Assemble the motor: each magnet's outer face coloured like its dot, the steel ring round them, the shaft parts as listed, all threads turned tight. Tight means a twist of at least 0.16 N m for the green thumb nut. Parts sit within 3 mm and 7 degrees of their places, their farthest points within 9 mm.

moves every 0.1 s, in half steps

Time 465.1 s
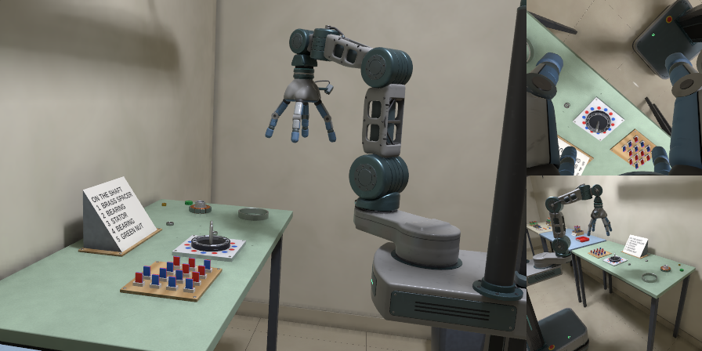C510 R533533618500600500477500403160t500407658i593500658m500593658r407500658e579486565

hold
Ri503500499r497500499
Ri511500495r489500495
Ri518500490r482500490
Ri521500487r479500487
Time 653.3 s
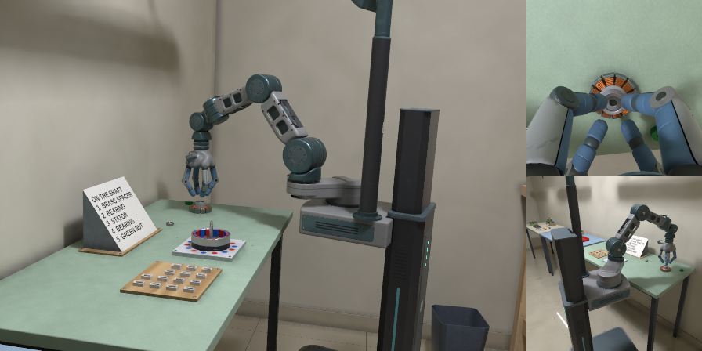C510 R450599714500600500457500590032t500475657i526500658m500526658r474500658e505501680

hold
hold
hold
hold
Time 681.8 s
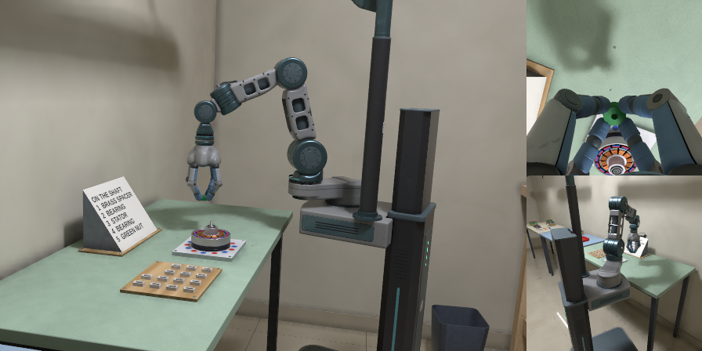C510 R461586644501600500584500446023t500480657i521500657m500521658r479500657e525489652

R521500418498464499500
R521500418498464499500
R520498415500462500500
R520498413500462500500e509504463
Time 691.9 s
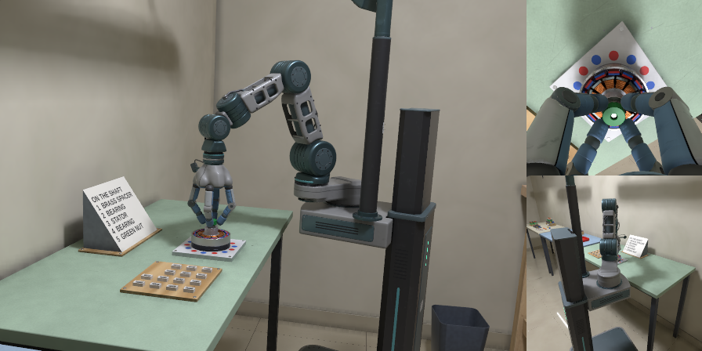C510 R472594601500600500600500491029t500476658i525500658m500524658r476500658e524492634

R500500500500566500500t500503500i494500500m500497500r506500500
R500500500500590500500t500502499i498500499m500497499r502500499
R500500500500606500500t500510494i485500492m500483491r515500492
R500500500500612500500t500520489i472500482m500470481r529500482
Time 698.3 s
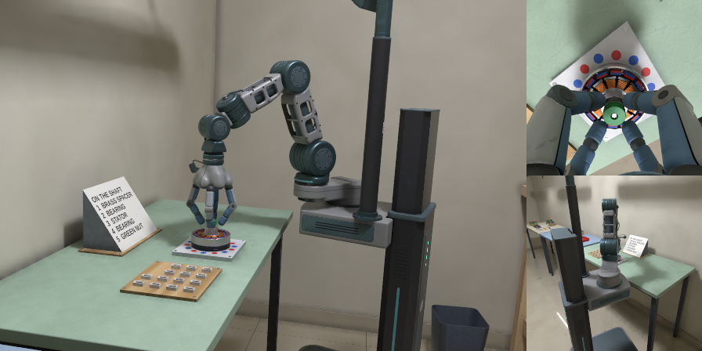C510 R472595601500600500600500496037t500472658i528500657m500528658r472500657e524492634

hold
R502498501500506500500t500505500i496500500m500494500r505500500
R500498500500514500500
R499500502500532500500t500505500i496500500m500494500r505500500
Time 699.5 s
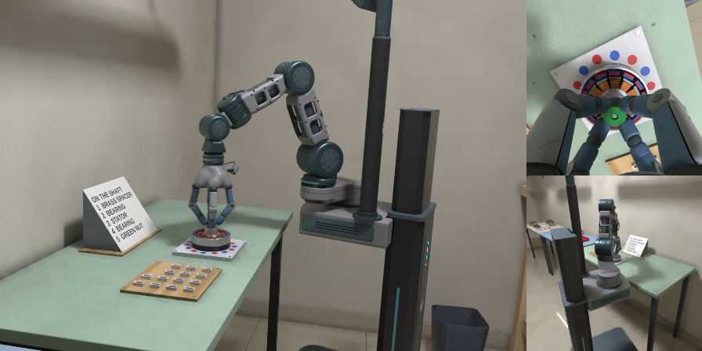C510 R472595601500600500515500401022t500480657i521500657m500521657r479500657e527492630

R500498500500614500500
R500498500500612500500
R500498500500612500500e511504485
R500498500500614500500
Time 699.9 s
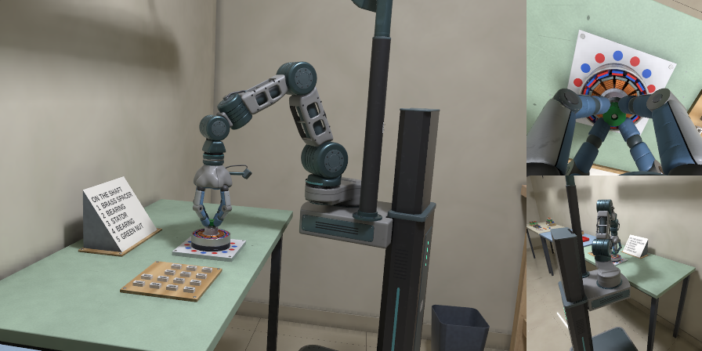C510 R472595601500600500430500428022t500480657i521500657m500521657r479500657e528493628

R500498500500614500500
R500498500500612500500
R500498500500612500500
R500498500500612500500
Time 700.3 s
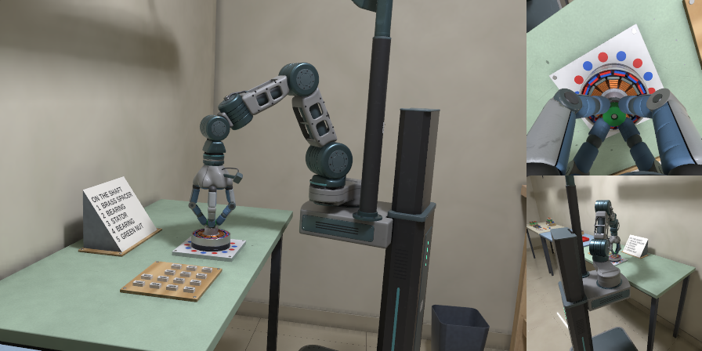C510 R472595601500600500400500502022t500480657i521500657m500521657r479500657e530494626

R500498500500612500500
R500498500500614500500
R500498500500614500500
R500498500500612500500e511508489
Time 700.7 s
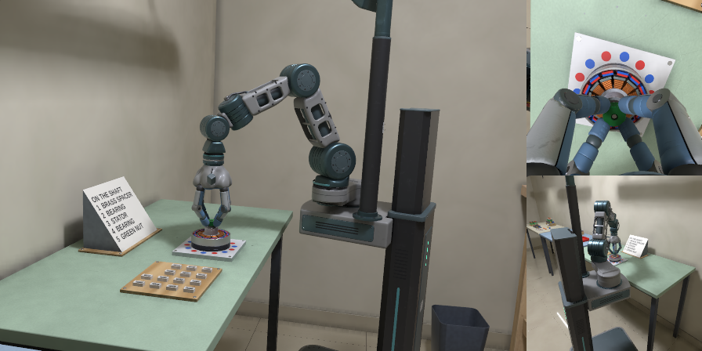C510 R472595601500600500426500567022t500480657i521500657m500521657r479500657e531495625

R500498500499612502500
R500498500499614502500
R500498500500614500500
R500498500500612500500
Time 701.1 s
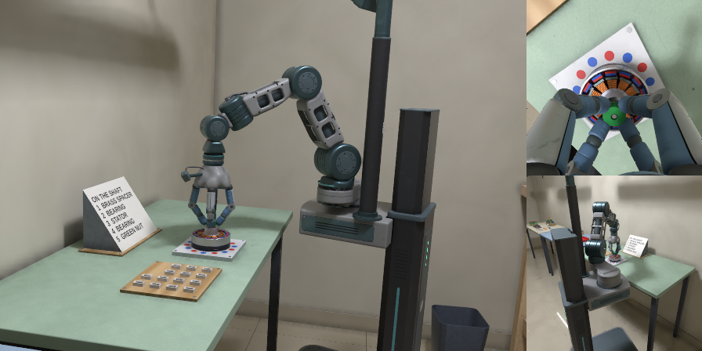C510 R472595601500600501508499600022t500480657i521500657m500521657r479500657e532496623

R500498500500608500500
R500498500500586500500
R500498500500560500500
R502498501499532502500
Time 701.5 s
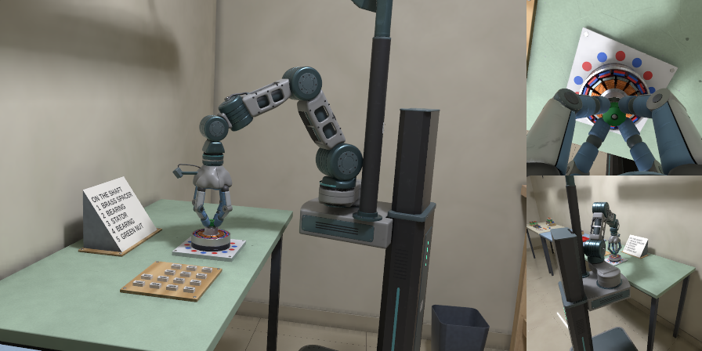C510 R472595601500600501560499580022t500480657i521500657m500521657r479500657e532497622

hold
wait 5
R502496501i465500475
hold
hold
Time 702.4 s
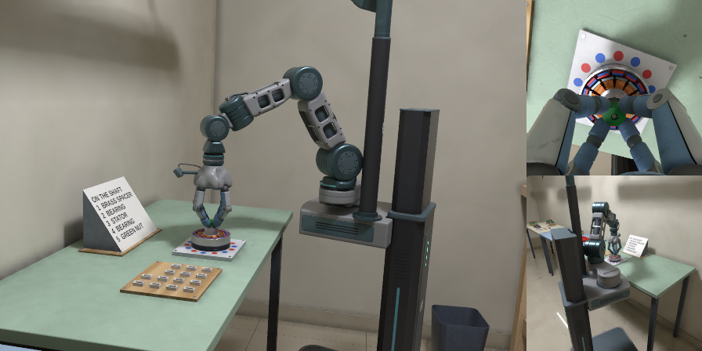C510 R472595601500600500561500579022t500480657i521500657m500521657r479500657e533496622

R502496501500494500500t500512494i481500490m500480490r519500490
R502496501500486500500t500501500i500500501m500501500r501500500
R502496501500468500500t500498500i502500500m500502500r498500500
R502498501500448500500t500496500i504500500m500504500r496500500
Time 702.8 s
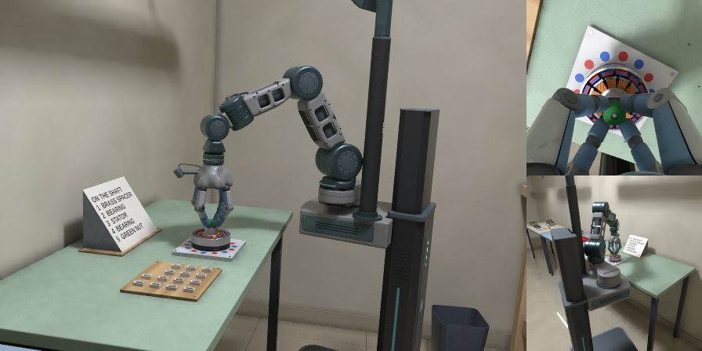C510 R472595601500600501552500586027t500478657i523500658m500523658r478500658e533496623

R502500501500422500500t500496499i504500499m500504499r496500499
R500500500500402500500
R499498502500390500500
R499500502500388500500m500502500r498500500
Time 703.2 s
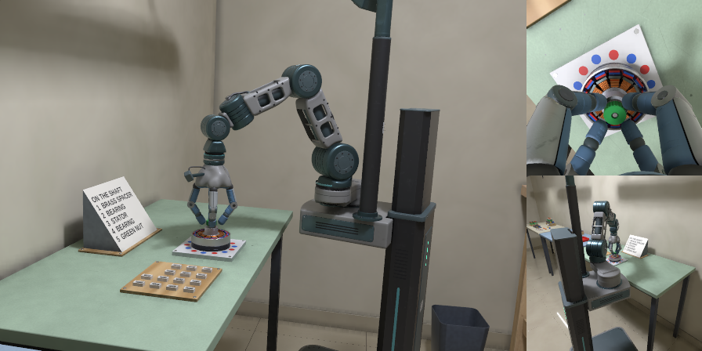C510 R472595601499600501478499598034t500474657i527500657m500527657r474500657e532495624

R500500500500388500500t500499500
R500500500500388500500t500499501
R500498500500388500500t500499501i501500501e497498503
R499500502500388500500
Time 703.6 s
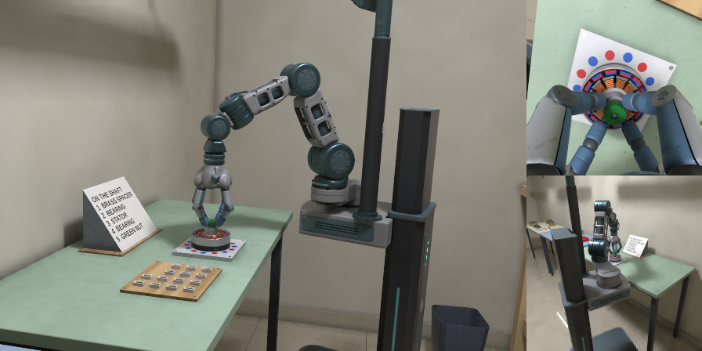C510 R472595601499600500414499552037t500472657i528500657m500528657r472500657e531494625

R500500500500386500500
R499500502501388498500
R500498500501388498500
R503500499500388500500
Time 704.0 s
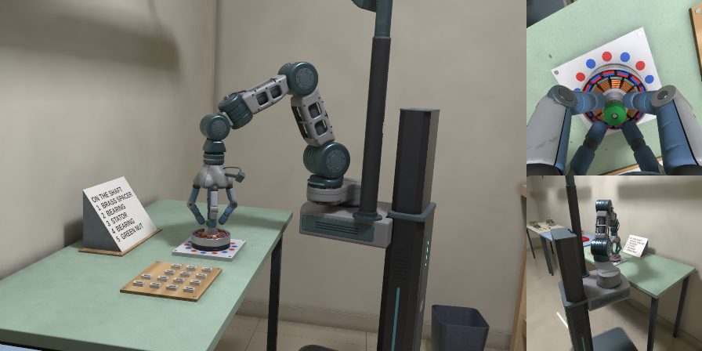C510 R472595601500600500404500473037t500472657i528500658m500528657r472500657e529493627

R500500500500388500500
R499500502500388500500e495498507
R499500502500388500500
R500500500500388500500
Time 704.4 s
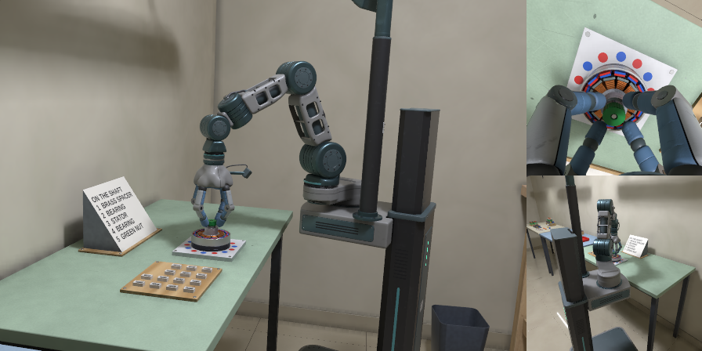C510 R472595601500600500454499411037t500472657i528500658m500528657r472500657e528493629

R500500500500388500500
R500500500500388500500
R502498501500388500500
R500498500500388500500e494500508
